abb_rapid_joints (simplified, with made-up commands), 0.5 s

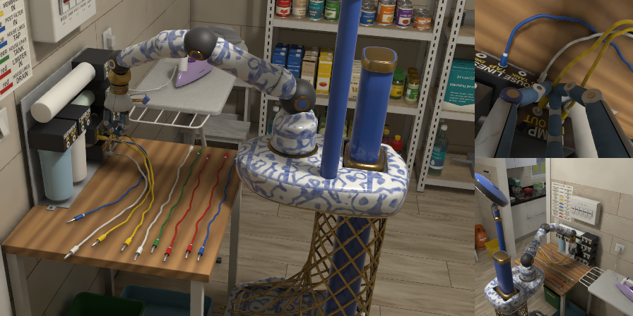R joints -21 56 -41 74 39 59 -113, 647 -25 134, 8 -1 -100, 4 100 -1, 2, tips 0 -13 147, 8 5 145, -3 4 142. Torso joints 581. Base. Camera -39 1747 1075, 14 -87 -48, -98 -18 4
MoveAbsJ [-20.6,56.1,-40.9,74.4,39.2,58.7,-113.0], v10, fine, tool0;
g_MoveTo 1.7;
Set_thumb [0.0,-12.9,146.6];
Set_index [7.6,4.7,145.1];
Set_middle [-2.6,3.9,142.2];
Set_torso [581.5];
Set_base [0.0,0.0,0.0];

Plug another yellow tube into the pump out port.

MoveAbsJ [-20.3,56.5,-40.8,73.4,39.2,59.0,-112.8], v10, fine, tool0;
g_MoveTo 20.1;
Set_thumb [0.0,-17.4,146.6];
Set_index [16.2,9.1,147.0];
Set_middle [-16.4,9.0,147.0];
Set_base [0.1,0.0,0.0];
